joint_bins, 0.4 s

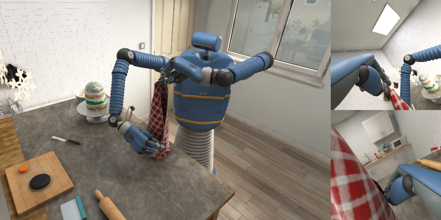R joints 122 37 7 84 52 -55 -66, 701 -289 155, -27 80 -54, 94 33 3, 0, tips 27 63 199, 30 87 201, 11 72 101, -19 69 90. L joints 120 1 61 56 39 -58 -95, 641 -305 549, -17 -75 -64, 18 61 -77, 0, tips 19 -66 197, 38 -78 199, 11 -72 102, -19 -69 90. Torso joints 326. Camera 1649 -242 960, -86 -3 -50, -6 100 5

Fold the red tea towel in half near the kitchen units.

174 136 105 146 123 144 122 0 128 128 128 128 128 128 128 128 128 128 128 128 151 145 136 173 145 176 133 0 128 128 128 128 128 128 128 128 128 128 128 128 128
